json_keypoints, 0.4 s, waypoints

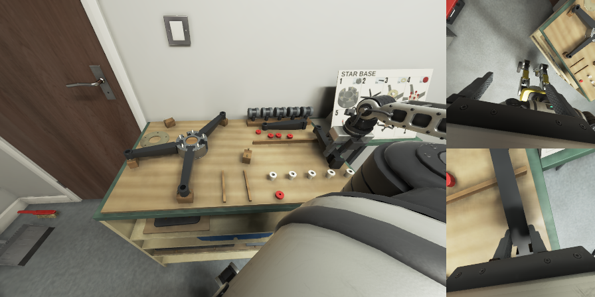R 167 -632 47, 11 -10 -99, -65 -76 1, 33. L 295 235 485, 0 0 -100, 0 -100 0, 110. Base. Head -38 43. Camera 105 -51 449, 58 -45 -68, -62 -79 0
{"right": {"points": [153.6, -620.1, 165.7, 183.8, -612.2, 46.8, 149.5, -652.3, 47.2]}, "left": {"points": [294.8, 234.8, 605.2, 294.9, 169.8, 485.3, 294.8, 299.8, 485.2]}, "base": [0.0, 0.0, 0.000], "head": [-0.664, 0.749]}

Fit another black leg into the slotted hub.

{"right": {"points": [153.6, -620.2, 170.6, 180.6, -615.9, 51.8, 152.7, -648.6, 52.1]}, "left": {"points": [294.6, 234.5, 605.4, 294.6, 169.5, 485.4, 294.6, 299.5, 485.4]}}
